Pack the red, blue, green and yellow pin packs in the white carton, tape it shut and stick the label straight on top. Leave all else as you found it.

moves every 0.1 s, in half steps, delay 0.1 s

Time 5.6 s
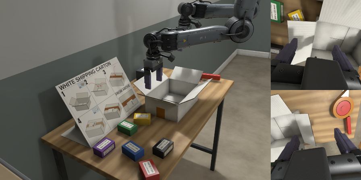C526 R569599582500600500556500583094e658551595 L521620507500600500556500583094e609555496

hold
L497480501501500510500
L493448501503500524500
L493428501503500533500
L493424501503500536500
L490424501505500537500
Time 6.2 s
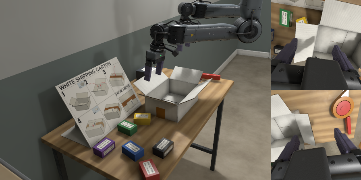C526 R569599582500600500556500583094e658551595 L519606507478597502555511583094e619555494

L490422501505500537500
L493442501504500527500
L497474501
L497496501501500503500
hold
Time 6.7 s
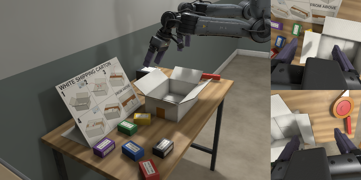C526 R569599582500600500556500583094e658551595 L518594508460592505552518584094e627554489

hold
R500504500 L500504500
R500516500e500516500 L500516500e501516494
R500530500e500534500 L501530498e500532496
R500544500e500542500 L503544499e502542496
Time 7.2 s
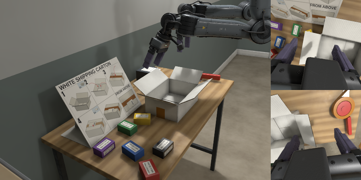C526 R569601582500600500556500583094e658552595 L518597508460591505552519584094e627555488

R500552500e500542500 L500552500e500540491
R500548500e500542500 L500548500e501540494
R501542498e500542500 L500542500e501540498
R500538500e500540500 L499538502e502540501
R500540500e500540500 L499540502e501540498
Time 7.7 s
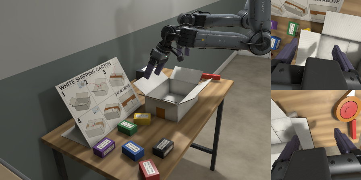C526 R569614582500600500556500583094e658564595 L518610507460591505552519584094e627567486

R500540500e500540500 L500540500e500540500
R500540500e500540500 L500540500e502540501
R500538500e500540500 L500538500e502540501
R500530500e500540500 L499530502e501542507
R500518500e500532500 L500516500e501534512
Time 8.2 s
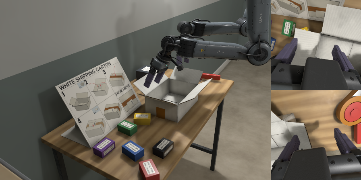C526 R569625582500600500556500583094e658575595 L518620508460591505552519584094e627578486

Le501516507
hold
hold
hold
L500502500
R517500516500506500500 L493500476492504498482
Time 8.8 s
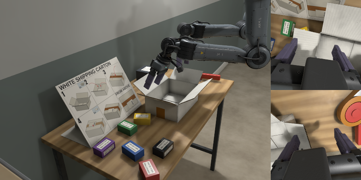C526 R569626582500600500556500583094e658579595 L518621508460591505552519584094e627582488

R544500544500518500500 L482496433481512492500
R566502563500528500500 L473494403474518488500
R571502570500530500500 L470496400474520488500
R570500568500530500500 L470494395472520489500
R570500565501528498500 L471492393470520488500
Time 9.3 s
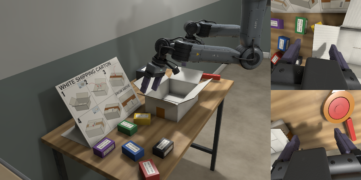C526 R581626594500600500570500572094e671582599 L513621490466594494563528573076e618583489

R570502568501528498500 L470492395471520487500
R569502569500530500500 L470496395473520488500
R570502568500530500500 L475504398475518487500
R571502566501528498500 L487514398481516485500
R570500568501528498500 L494528401488514480500
